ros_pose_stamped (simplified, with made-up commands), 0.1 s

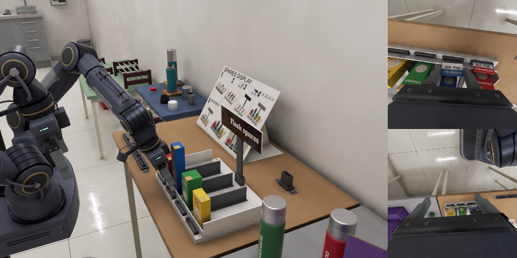R 165 -381 293, 20 0 -98, 0 100 0, 110. L 443 -240 81, 34 -8 -94, 0 100 -9, 55. Base. Camera 181 -1093 667, 35 83 -43, 92 -40 -3
right_pose: {position: {x: 0.1646, y: -0.3811, z: 0.2928}, orientation: {x: 0.000, y: 0.995, z: 0.002, w: 0.103}}
right_gripper: {position: 0.1100}
left_pose: {position: {x: 0.4427, y: -0.2402, z: 0.0808}, orientation: {x: -0.007, y: 0.984, z: -0.044, w: 0.172}}
left_gripper: {position: 0.0553}
base: {forward: 0.0000, left: 0.0000, turn_left: 0.000}

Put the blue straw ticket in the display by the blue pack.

right_pose: {position: {x: 0.1643, y: -0.3811, z: 0.2928}, orientation: {x: 0.000, y: 0.995, z: 0.002, w: 0.103}}
left_pose: {position: {x: 0.4443, y: -0.2419, z: 0.0741}, orientation: {x: -0.007, y: 0.984, z: -0.046, w: 0.175}}
left_gripper: {position: 0.0524}
base: {forward: 0.0002, left: -0.0001, turn_left: 0.000}
